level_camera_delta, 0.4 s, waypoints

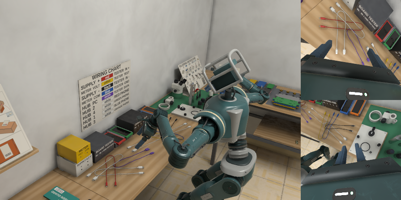R 449 828 1978, -67 74 -5, -7 1 100, 26. L -29 890 1371, -54 84 11, 4 -10 99, 110. Base. Camera 1087, 2 43 90, 100 -4 0

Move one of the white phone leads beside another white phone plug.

R500500500 L478484479488490518500 B500500500
